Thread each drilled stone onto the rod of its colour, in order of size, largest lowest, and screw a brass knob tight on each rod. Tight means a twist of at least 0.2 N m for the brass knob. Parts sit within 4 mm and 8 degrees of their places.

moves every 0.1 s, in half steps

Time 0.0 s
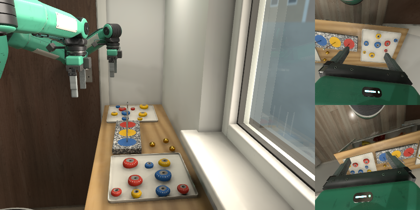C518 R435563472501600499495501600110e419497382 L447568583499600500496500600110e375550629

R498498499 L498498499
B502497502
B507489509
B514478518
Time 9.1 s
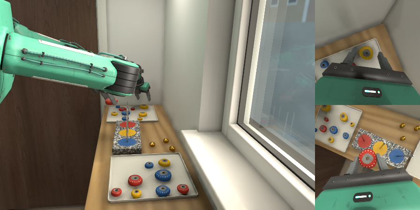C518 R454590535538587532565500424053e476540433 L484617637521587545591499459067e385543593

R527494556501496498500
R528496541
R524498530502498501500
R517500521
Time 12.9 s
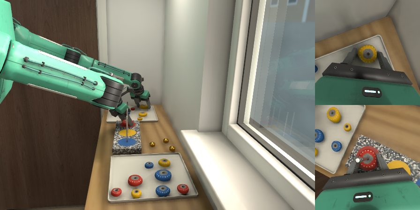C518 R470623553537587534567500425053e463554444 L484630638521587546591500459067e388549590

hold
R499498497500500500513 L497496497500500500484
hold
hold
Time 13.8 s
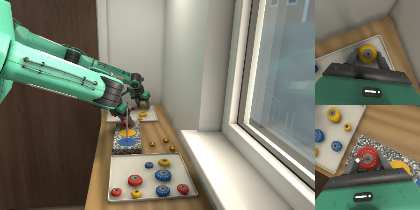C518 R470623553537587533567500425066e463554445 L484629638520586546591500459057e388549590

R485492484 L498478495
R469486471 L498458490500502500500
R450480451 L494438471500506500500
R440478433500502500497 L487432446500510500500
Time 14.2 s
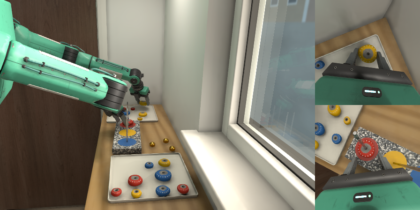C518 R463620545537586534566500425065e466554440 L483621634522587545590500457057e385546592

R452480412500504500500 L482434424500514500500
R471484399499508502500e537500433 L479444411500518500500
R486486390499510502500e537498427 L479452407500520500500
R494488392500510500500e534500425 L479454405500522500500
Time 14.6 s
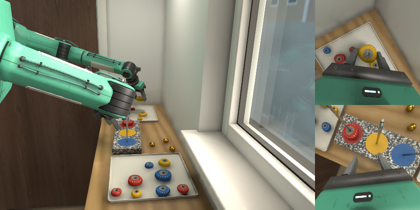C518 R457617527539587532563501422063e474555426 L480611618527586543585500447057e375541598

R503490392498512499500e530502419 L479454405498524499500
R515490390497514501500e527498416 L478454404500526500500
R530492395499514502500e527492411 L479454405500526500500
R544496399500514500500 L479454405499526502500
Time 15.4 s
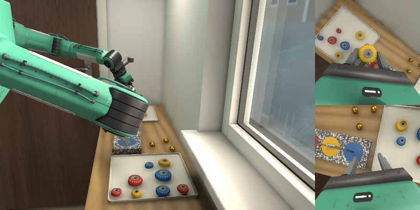C518 R476615484544587523546501411063e484551389 L471592576541587529557501418057e366535601

R572500418500514500500 L477472400500526500500e508490501
R572498418500514500500 L478480398500526500500
R573500417498514499500 L475490394500526500500
R572500418498512499500 L475494394498524499500
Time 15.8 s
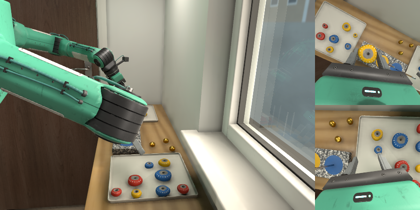C518 R490615470546587519538500407063e484547371 L467589557545586522542501409057e369534601

R574500419500512500500e491476428 L476498399498522499500
R570498422500512500500e490474434 L478500404500520500500
R560498431500510500500e488480444 L480500414500516500500
R551498442500506500500e488484453 L483500426499512502500
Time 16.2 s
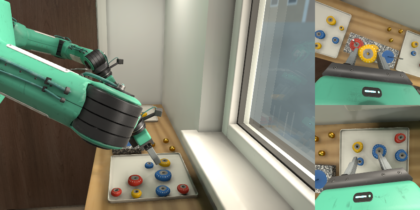C518 R506615453547587515529501404063e482542357 L463589535548586514528500404057e375537598

R540498455501504498500e491488467 L486500443499508502500
R532498464501504498500 L489500457500506500500
R520498474 L490498469
R513498482 L492498479
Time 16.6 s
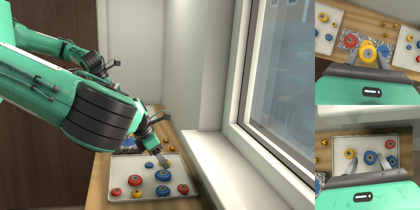C518 R512615446548587514527501404063e480540350 L461590528548587512524500403057e381540596

R508498488 L494498484
R506498492 L496498489
hold
L498498499
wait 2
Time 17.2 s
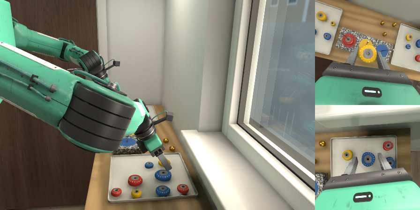C518 R514615445548587514527501404063e479540349 L461590525548587512524500403057e382541595

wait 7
L497500501
R497498501
hold
hold
hold
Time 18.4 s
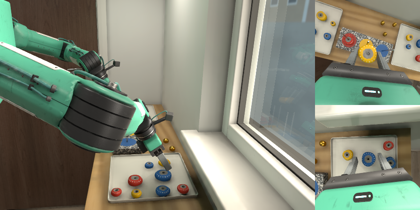C518 R514615445548587514527501404063e479540349 L461590526548587512524500403057e382541595

R498502499 L510498502
R498508499 L524500506
R497512501 L537502510
R497514501 L543504511
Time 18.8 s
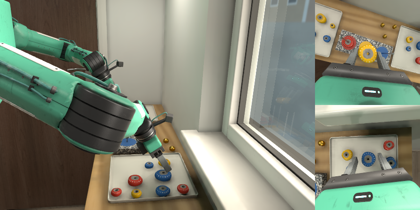C518 R514617445548587514527501404063e479541349 L465591527548587512524500403057e384541595

R497518501 L535508509
R496522500 L522510505
R496522500 L510514502
R498518499 L503516499
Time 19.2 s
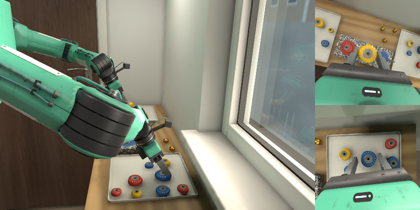C518 R513621445548587514527501404063e479543350 L471593529548587512524500403057e386542593

R498516499 L498518499
R497514501e504502511 L496522498
R497512501 L496532498
R498510499 L496542498
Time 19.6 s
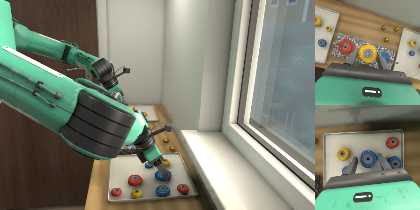C518 R513625446548587514527501404063e479544351 L471599529548587512524500403057e385544593

R496510498 L498554499
R498508499 L498564499
R498506499 L498570499
R498506499 L497568501
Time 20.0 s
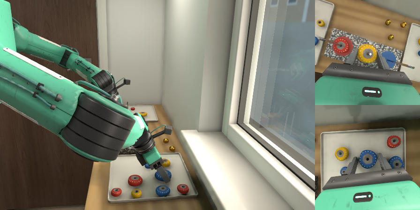C518 R513627445548587514527501404063e479545352 L471613529548587512524500403057e385550591

R498504499 L498558499
R498504499 L496548498
R498502499 L496532498
R498502499 L498516499
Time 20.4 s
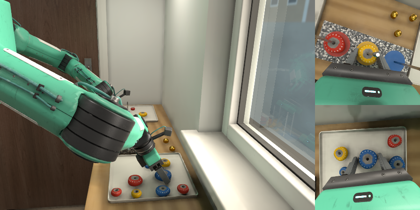C518 R513628445548587514527501404063e479546352 L471623529548587512524500403057e384555589

hold
hold
R498502499499500502485 L498500499500500500513
hold
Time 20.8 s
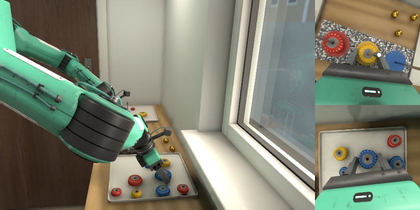C518 R513628445548587514527500404055e479546352 L471624529549586512524500403067e384555589

R498502499500500500500
hold
L499500502
R498502499500500500490
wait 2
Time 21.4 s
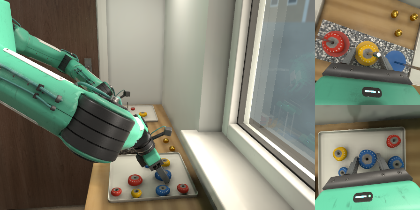C518 R513628445548587514527500404054e479546352 L471624529549587512524500403070e384555589

R497486501 L480494495
R496466505 L459490493
R485442518500502500500 L434480496
R471430531e514478517 L422476507500502500491
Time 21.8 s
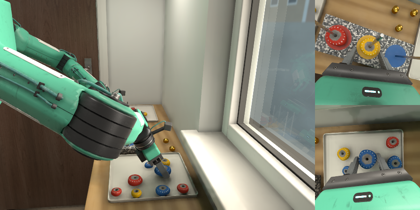C518 R512623447548587513527500404054e479544352 L464622528549587512524500403070e379555591

R458434549500502500500e519484535 L442478546
R450444561500504500500e522492554 L472484586
R445450567500504500500e521500565 L493488609500502500500
R444450569500504500500e520500568 L498488611
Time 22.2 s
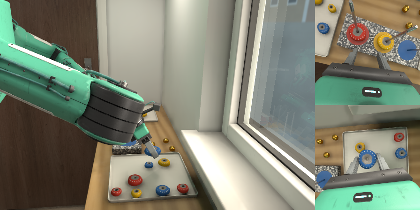C518 R502610458548587512525500403054e483542362 L456619543549587512523500403061e365546598

R442450566500504500500e518500572 L497486608500502500500
R442450564500504500500e516498575 L500486607
R444450565500504500500e515496579 L509488607500502500500
R444450565500504500500e510496584 L523490605
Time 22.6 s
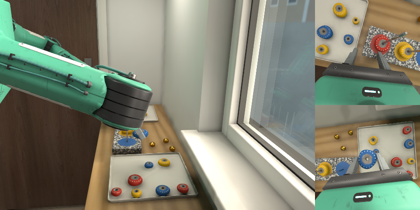C518 R490600472549587511522500402054e487541377 L456617566549587511522500402061e353536602

R443452567500504500500e507496587 L541492600501502498500
R443456567502504501500e502496589 L554496590503502499500
R444462565502504501500 L567498581502502501500
R446472561500504500500 L574498569500502500500
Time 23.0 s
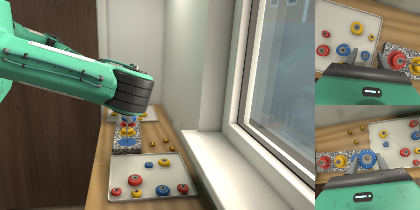C518 R478591487549587510519500402054e487541396 L466616586549587510520500402061e356534603

R452482553 L570498558
R461488544 L562498548
R468494532e496484549 L550498536503502499500
R476496524502502501500e499472541 L537498525
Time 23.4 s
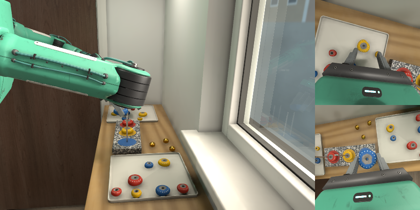C518 R470589496549587509518500402054e485540410 L479616597549587509519499402061e366535601

R481498518e499476532 L525498518
R485498513 L518496513
R490498507 L510496507
R494498504 L505498502500500500500
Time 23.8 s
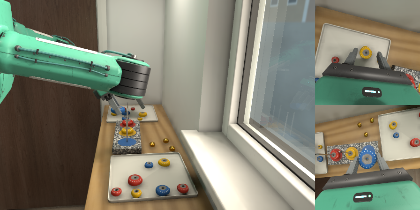C518 R467589500549587509517500401054e485537414 L484616601549586509519500402061e370536600

L502498501
hold
hold
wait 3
R498498495 L498498495
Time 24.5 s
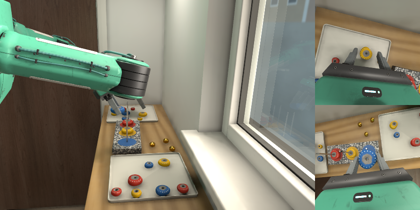C518 R466589501549587509517501401054e484537415 L485616602549587509519500402061e371536600

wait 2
L499496497
hold
R501496498
R509498500 L499500497
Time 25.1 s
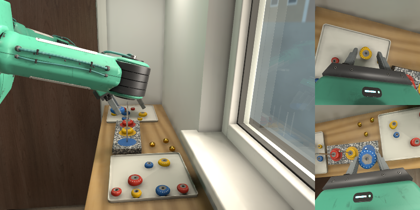C518 R466589500549587509517500401054e485537414 L485617601549587509519500402061e371536600

R522500501 L499504497
R533502504501500498500 L498510499
R537504506 L498514499
R531506503 L498518499
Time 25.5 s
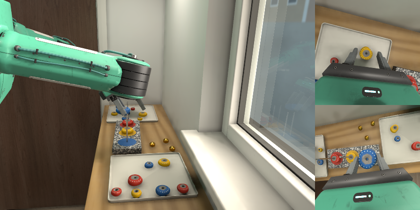C518 R472590501549587509517500401054e485537413 L485618602549587509519500402061e371537599

R520510500 L498518499
R509512500 L498518499
R501516498 L499518497
R499518497 L499516497
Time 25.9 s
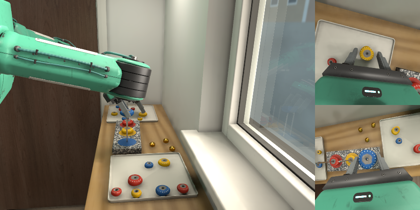C518 R476593502549587509517501401054e485538412 L485624602549587509519500402061e372539599

R497522497 L499512497
R497530497500500500500 L499510497
R497542497 L499508497
R499554497 L499508497
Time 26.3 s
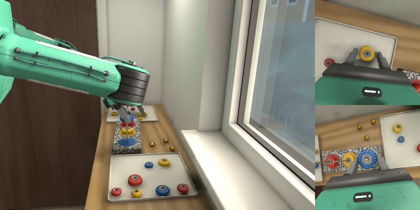C518 R475600502549587509517500401054e484542412 L485626602549587509519500402061e373541598

R499564497 L499506497
R497570497 L499506497
R497570497 L499504497
R496560498e488526508 L499504497
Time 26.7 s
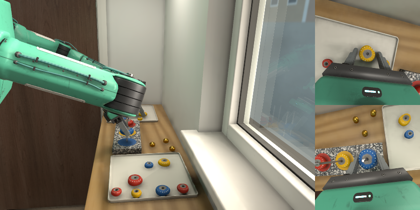C518 R475615502549587509517500401054e481549412 L485628602549587509519500402061e373542598

R498548499 L499502497
R498530499 L499502497
R497516497
R499504497
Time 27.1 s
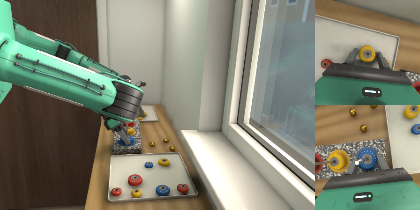C518 R475622502549587509517500401054e480553413 L485629602549587509519500402061e374542597

hold
R499498497500500500513 L496498498500500500483
hold
L499498497
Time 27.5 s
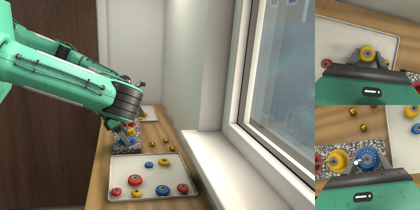C518 R475623502549587508517500401067e480553413 L485630602549587509519500402050e373542597

hold
hold
hold
R486494496 L499478497500500500490e505488502
R468488492 L497458492
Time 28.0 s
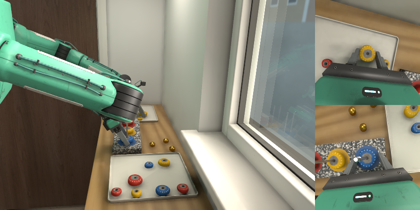C518 R474622502549587509517500401067e480553413 L485627602549587509519500402050e373541598

R446480489 L492432479
R435474484500500500487 L487418461
R453470468 L481412445500502500500
R486472450500502500500 L480416434500504500500
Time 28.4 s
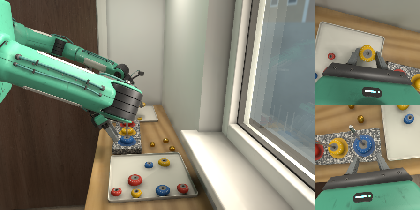C518 R464618498549587509517500401054e479553413 L483613595549587509518500402050e369535601

R530480439 L479422425500504500500
R559488439500504500500e523472434 L480422423
R574492439 L476428421500504500500
R577492442500504500500 L474436416
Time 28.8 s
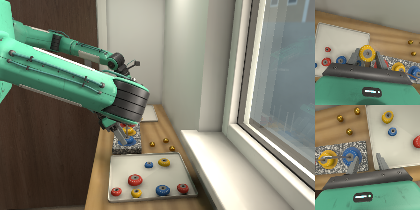C518 R476615484549587508515500401054e484548399 L478596577550586508515500401050e365530602

R577492447 L471450408500504500500
R578494450500504500500 L469462403500504500500
R581498451 L469480398499504502500
R583500457500504500500 L468492396499504502500e532506493
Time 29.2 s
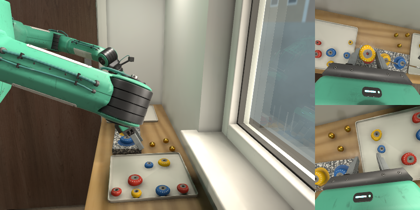C518 R491614476549587507512500401054e486544385 L473589559550587507513500401050e367529602

R578502463e504480462 L469498398500504500500e537508491
R571502469e502484470 L469500403
R560502474e501488478 L472500412500502500500
R549502478501502498500 L477500426
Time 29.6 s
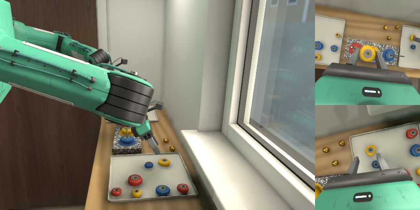C518 R508615469549587506511500401054e487541378 L466590537550587506511501401050e374531600

R538500484 L482500443500502500500
R529500489 L485500456
R521498492 L489498466
R516498494 L491498476
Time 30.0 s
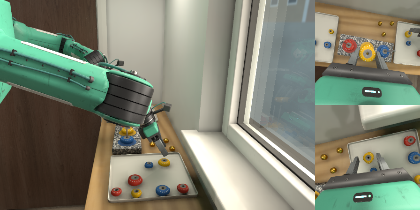C518 R514615467550587506510501401054e487540376 L464590528550587506510500401050e379534598

R509498495 L494498484
R504500495 L496498489
hold
hold
R498498499
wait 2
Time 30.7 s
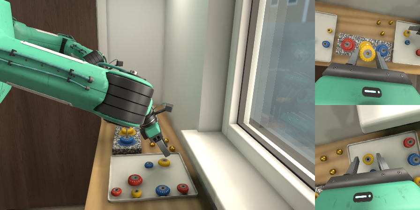C518 R515615467550587506510501401054e487540375 L464590527550587506510500401050e381534597

hold
hold
R500498500 L498498499
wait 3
R497502501 L509500500
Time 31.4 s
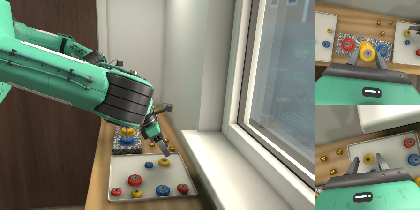C518 R515615467550587506510501401054e487540375 L464590527550587506510500401050e381534597

R497506501 L519500502
R497510501 L527502503
R497514501 L531504503
R497518501 L526508501
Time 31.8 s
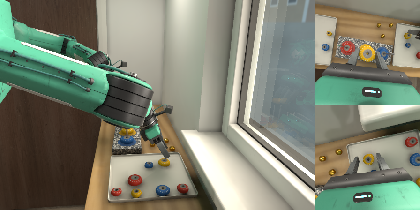C518 R515617467550587506510501401054e487541376 L468591528550587506510501401050e384535596

R497520501 L517510501
R497518501 L506512501
R496516500 L500514500
R498514499 L496518498
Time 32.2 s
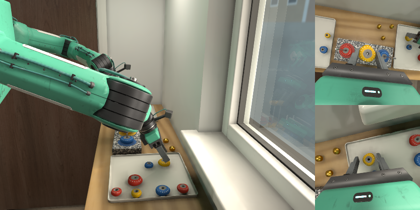C518 R515622468550587506510501401054e486544377 L472594529550587506510500401050e385536595

R498514499 L499522497
R498512499 L499530497
R498512499 L499534497
R499510497 L498544499
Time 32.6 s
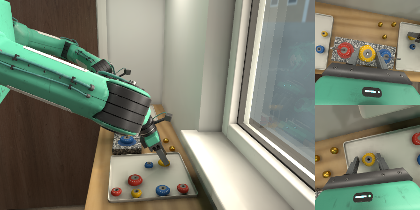C518 R515625468550587506510501401054e485545378 L472601528550587506510501401050e385539595

R498508499e501498507 L498550499
R498504499 L498554499
R498504499 L498554499
R497506497 L498548499
